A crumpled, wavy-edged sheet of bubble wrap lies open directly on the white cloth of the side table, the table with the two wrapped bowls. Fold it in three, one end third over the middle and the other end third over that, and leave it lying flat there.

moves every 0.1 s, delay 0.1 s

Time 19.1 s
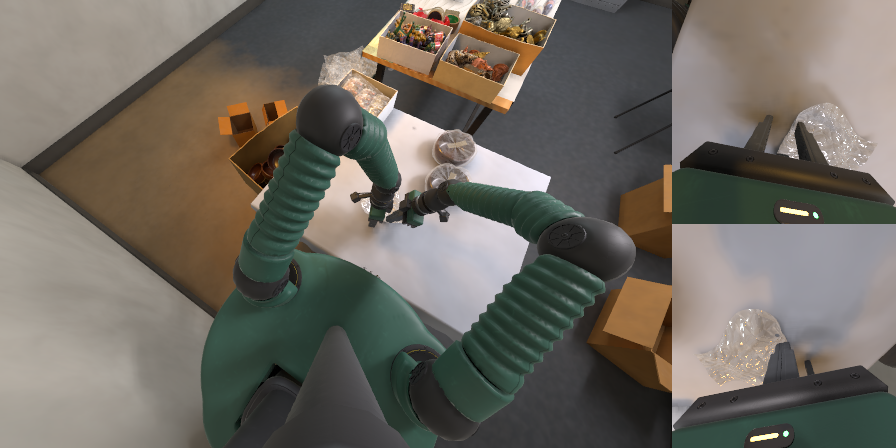C569 R547694330458590508481500402000e586577270 L532695330500600500519500598034e496560311

L501501504
L501500505500500500492
L501500505
L500501505500500500492
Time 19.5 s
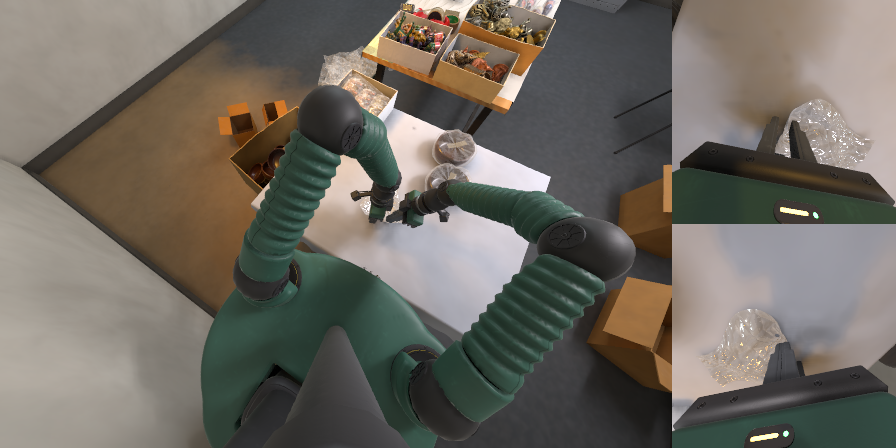C569 R547694330458590508481500402000e586577270 L533695333501600500519500598018e496561313

L500501504
L500500503500500501496
L500500503
L500501503500500500497
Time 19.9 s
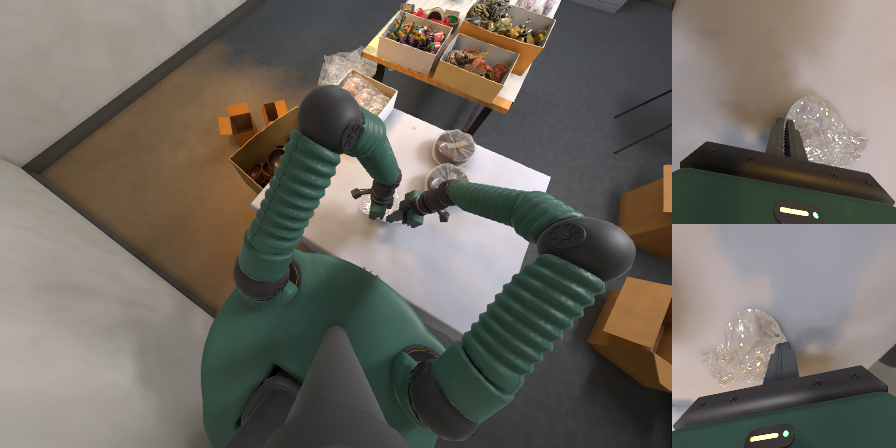C569 R547694330458590508481500402000e586577270 L533695334500600500519500598004e496561313

hold
hold
hold
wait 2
L499500498500500500511
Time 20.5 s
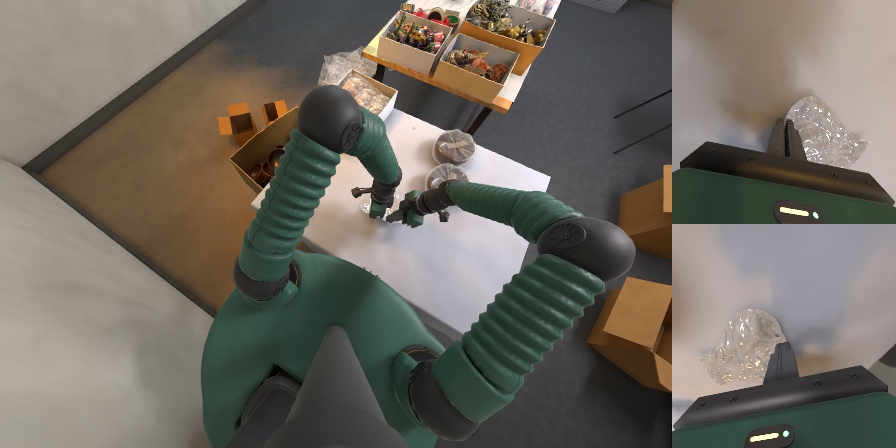C569 R547694330458590508481500402000e586577270 L534695335500600500519499598003e496561314

L498498495500500500527
L498495493
L498490493500500500520
L498480495
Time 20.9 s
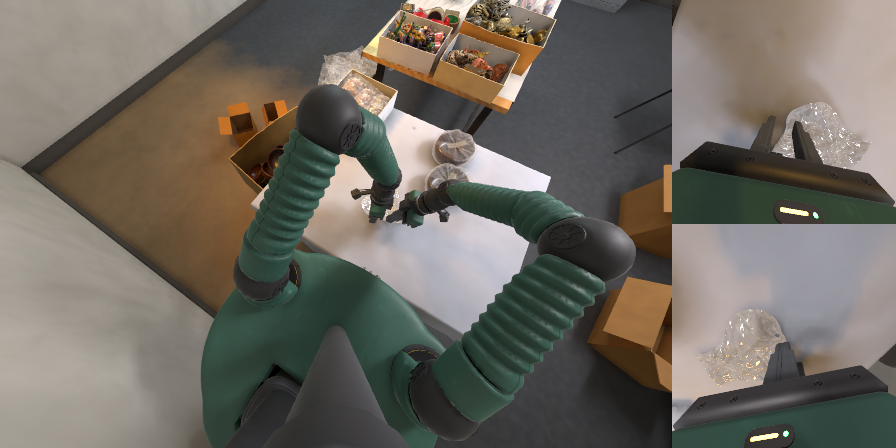C569 R547694330458590508481500402000e586577270 L533693332501600500520499598040e495559312

L498472500
L501470512
L505474526
L511483540
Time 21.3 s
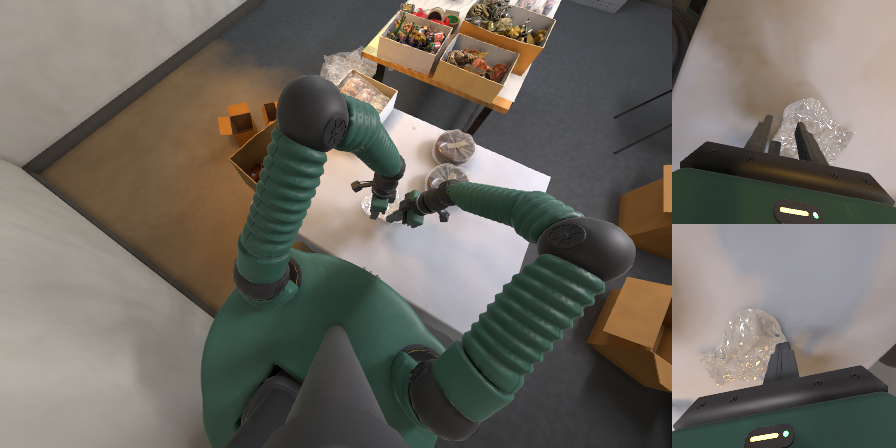C569 R547694330458590508481500402000e586577270 L534682338501600501520499598040e489555310

L515493547
L517501543
L518505536
L518509533
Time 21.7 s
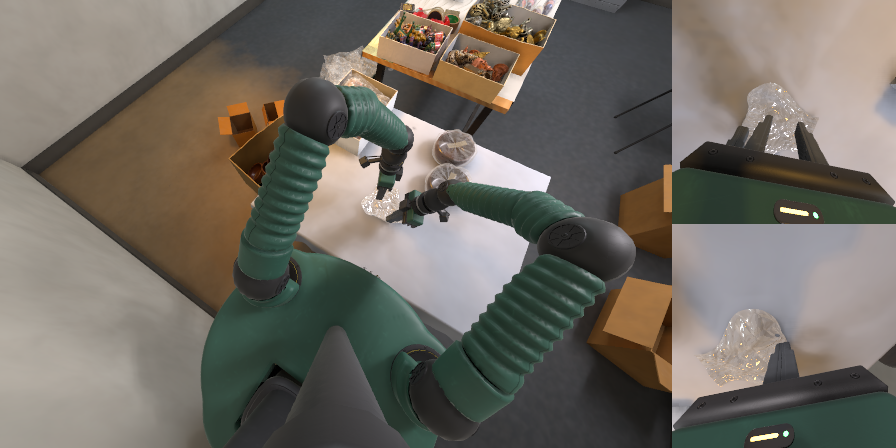C569 R547694330458590508481500402000e586577270 L539681353500600500520500598040e491561316

L516512531
L511512523
L506509513
L503504504
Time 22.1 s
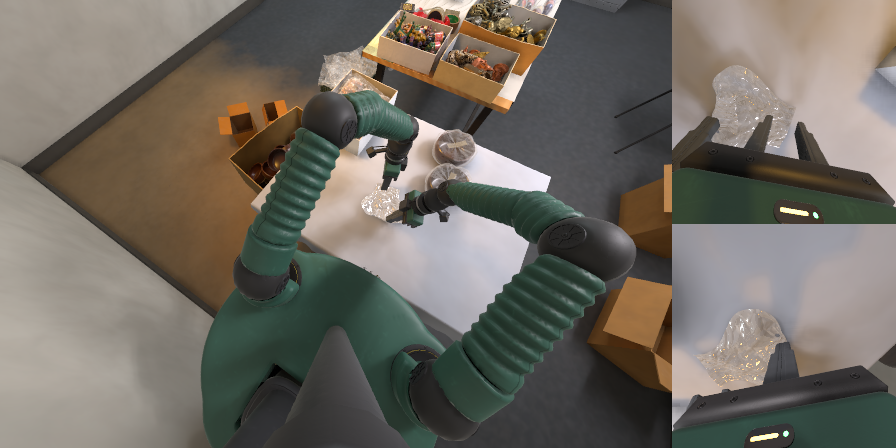C569 R547694330458590508481500402000e585577270 L545686365500600500519500598040e495572323

hold
L500499499
hold
L500500500
L500505501
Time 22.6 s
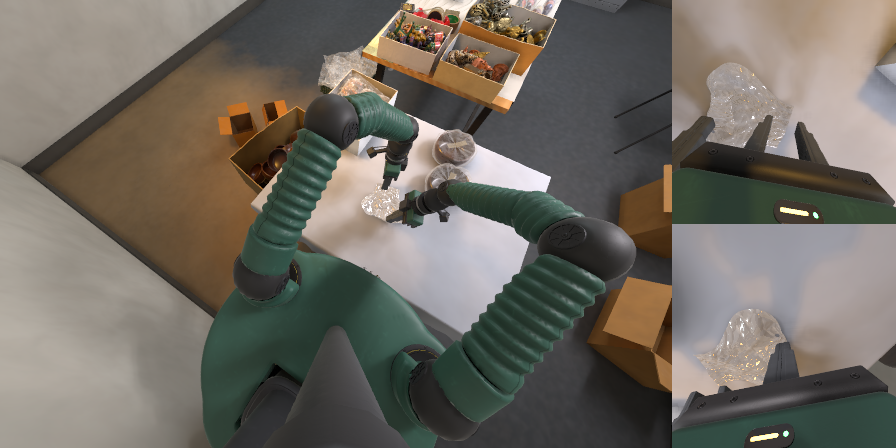C569 R547694330458590508481500402000e586577270 L545687365500600500519500598040e496573324

L500510501
L500513501
L500514500
L500511500
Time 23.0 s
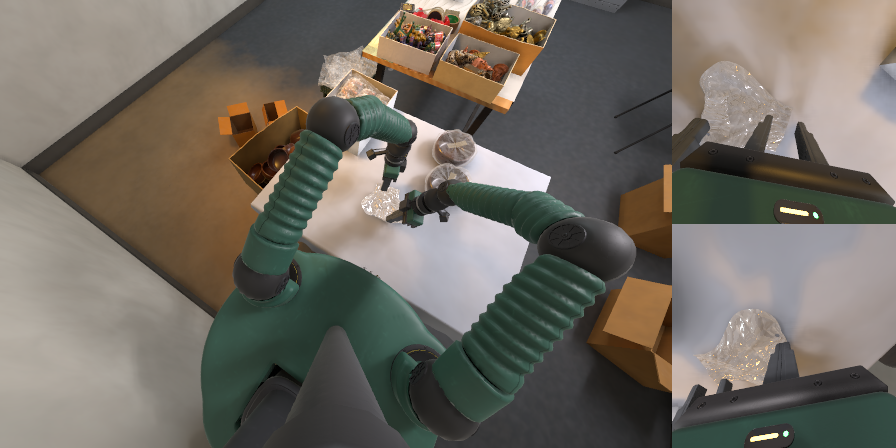C569 R547694330458590508481500402000e586577270 L546692366500600500519500598040e497577326

L500508500
L500505500
L500503499500500500492
L499501498
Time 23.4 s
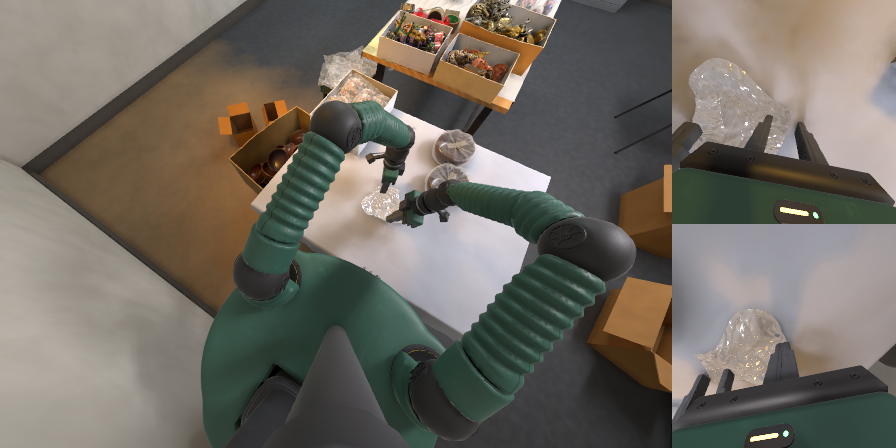C569 R547694330458590508481500402000e586577270 L546695366500600500520500598040e498579326

L499500496500500500492
L498500495500500500492
L498500494500500500492
L498500494500500500492
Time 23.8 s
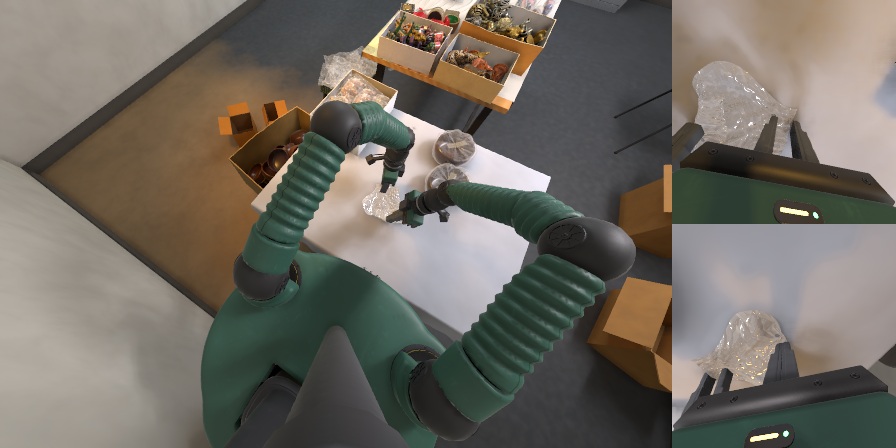C569 R547694330458590508481500402000e586577270 L545695364500600500520500598019e498578326

L499500495500500500492
L499500495500500500493
L499500495500500500496
L499500496500500500497
